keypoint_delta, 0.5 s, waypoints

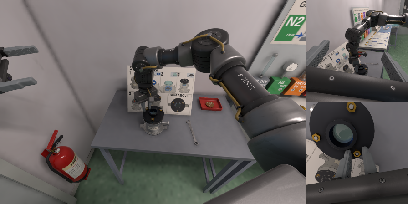R -35 502 491, 0 100 0, -85 0 -53, 22. L -340 166 331, 94 -4 34, 33 34 -88, 110. Base. Camera 642, 0 68 73, 100 0 0

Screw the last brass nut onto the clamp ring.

R500488500485501509512501492 L500500500 B500500500
